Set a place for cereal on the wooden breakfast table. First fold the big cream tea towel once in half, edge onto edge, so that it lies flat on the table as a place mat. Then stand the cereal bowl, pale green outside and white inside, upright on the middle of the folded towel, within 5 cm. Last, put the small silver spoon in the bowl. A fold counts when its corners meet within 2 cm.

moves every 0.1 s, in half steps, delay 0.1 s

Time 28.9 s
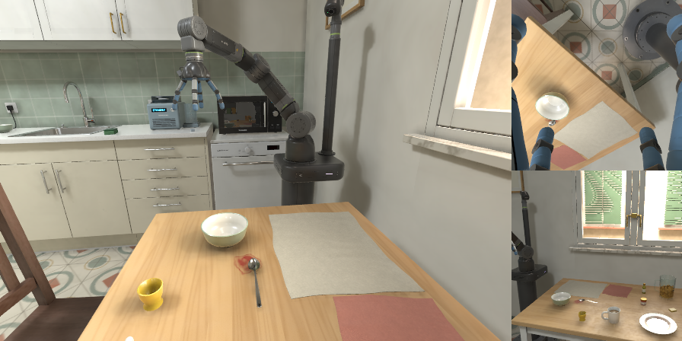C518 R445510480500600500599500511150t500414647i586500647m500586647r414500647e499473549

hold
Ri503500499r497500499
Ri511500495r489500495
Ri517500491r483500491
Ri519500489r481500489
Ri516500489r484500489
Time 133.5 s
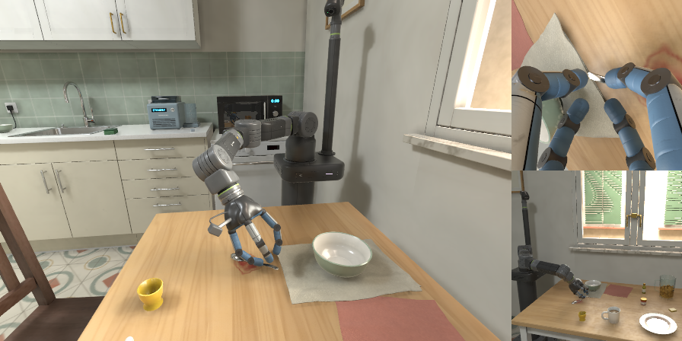C518 R504591369551579467491543590030t500477646i522500647m500523647r477500646e490537480

hold
R503508496
R506516491500502498500
R506522491
R503522494
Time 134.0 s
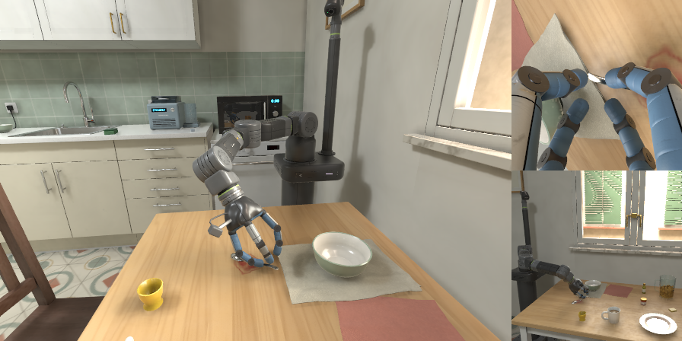C518 R504592368552579466492543590030t500477646i523500647m500523647r477500646e491538479

R502514498
hold
hold
hold
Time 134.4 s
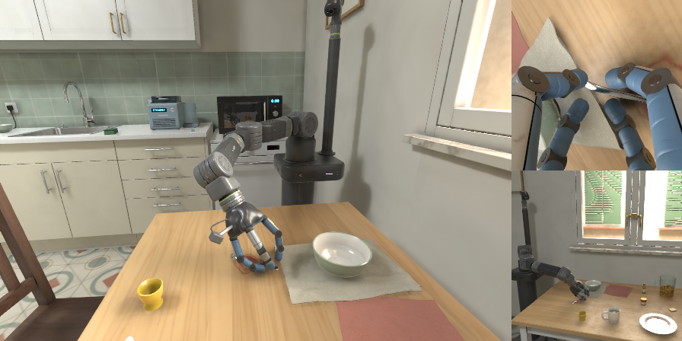C518 R505594368552579466493543590030t500477646i523500647m500523647r477500646e491539479

R500502500
R500506500
R500510500
R500512500
R500514500
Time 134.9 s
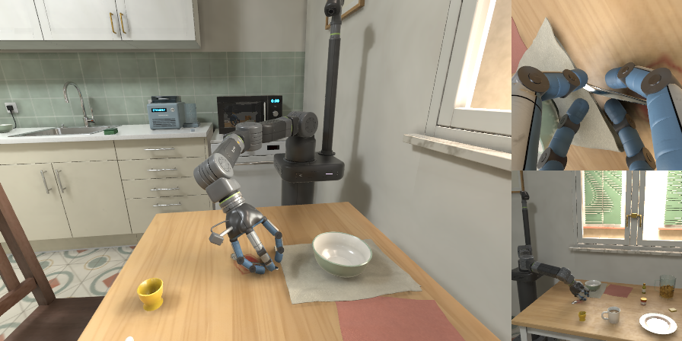C518 R505595368552579466493544590029t500477646i522499646m500522646r477500646e491539479

hold
R500498500i502501501
Rm503502501
R502498498i504502501m503503501
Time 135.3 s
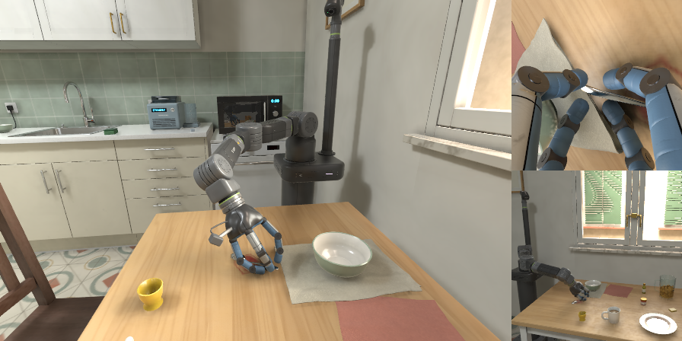C518 R504596368552579466493543590028t500477646i521499646m499521646r477500646e491539479

Ri503502501
Rm501502501
hold
Rt500504500i497500500m500497500r504500500
Rt500505500i496500500m500496500
R500504500t500505500i495500500m500495500r504500500
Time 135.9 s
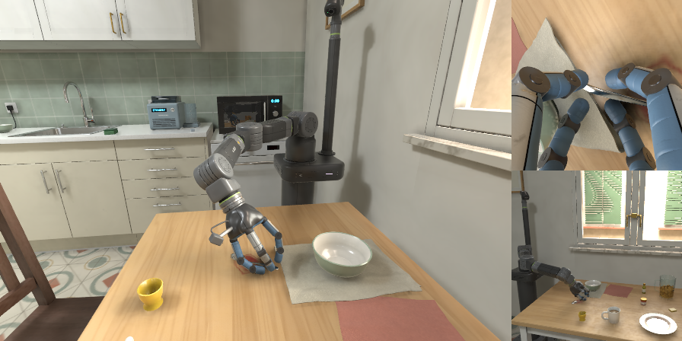C518 R505595368552579466493543590025t500480647i521500646m500521646r480500646e491539478

Rt500505500i495500500m500495500r505500500
Rt500505500i495500500m500495500
Rt500505500i495500500m500495500r505500500
Rt500505500i495500500m500495500r505500500
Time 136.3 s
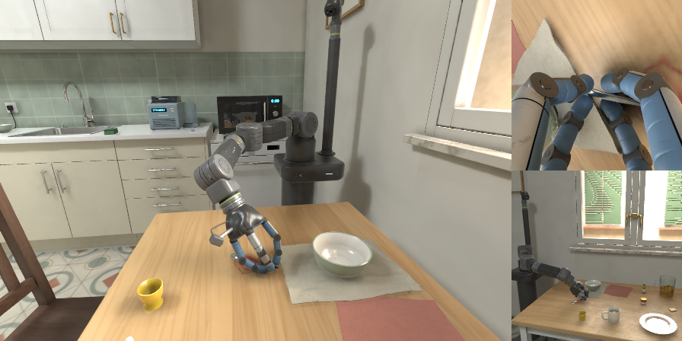C518 R505596368552579466493543590014t500486647i516500647m500516647r484500647e491539478

Rt500505500i495500500m500495500r505500500
Rt500501499i498500499m500497499r502500499
Rt500503498i493500496m500492496r506500497
Rt500506496i488501493m501488493r509500494
